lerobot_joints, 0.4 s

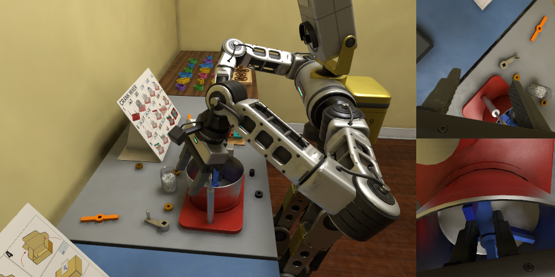R joints 105 -5 -121 92 -74 51 -2, 368 92 71, 0 13 -99, -100 0 0, 21. L joints 87 84 -60 115 90 -96 -116, 407 389 301, 38 -1 -92, 51 -83 22, 64. Torso joints 467. Base. Camera 306 887 705, 9 -85 -52, -99 -11 0
{"right_j1.pos": 104.7, "right_j2.pos": -4.8, "right_j3.pos": -121.3, "right_j4.pos": 91.8, "right_j5.pos": -73.8, "right_j6.pos": 50.9, "right_j7.pos": -2.2, "right_grip.pos": 19, "left_j1.pos": 87.2, "left_j2.pos": 83.8, "left_j3.pos": -59.7, "left_j4.pos": 114.5, "left_j5.pos": 90.1, "left_j6.pos": -95.6, "left_j7.pos": -116.2, "left_grip.pos": 58, "t1.pos": 467.2, "forward.pos": 0.0, "left.pos": 0.0, "turn_left.pos": 0.0}

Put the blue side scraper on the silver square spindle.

{"right_j1.pos": 104.0, "right_j2.pos": -5.0, "right_j3.pos": -121.9, "right_j4.pos": 91.7, "right_j5.pos": -74.7, "right_j6.pos": 50.0, "right_j7.pos": -1.8, "right_grip.pos": 0, "left_j1.pos": 87.1, "left_j2.pos": 83.9, "left_j3.pos": -59.7, "left_j4.pos": 114.5, "left_j5.pos": 90.1, "left_j6.pos": -95.6, "left_j7.pos": -116.2, "left_grip.pos": 58, "t1.pos": 467.2, "forward.pos": -0.1, "left.pos": 0.0, "turn_left.pos": 0.0}
